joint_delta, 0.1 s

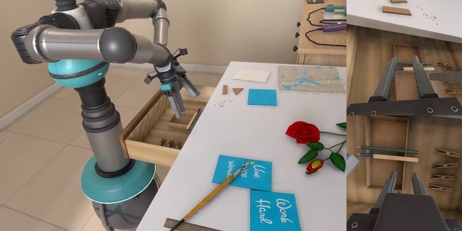R joints 94 6 -118 106 -107 64 -74, 345 58 83, 20 1 -98, 0 -100 -1, 32. L joints 55 75 -101 136 -9 -44 -66, 372 164 106, 74 -30 -61, -4 -92 40, 32. Torso joints 108. Camera 714 -717 642, -38 74 -55, 92 39 -12

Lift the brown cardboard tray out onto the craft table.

R498499500497499499500500 L554428482470603404402500
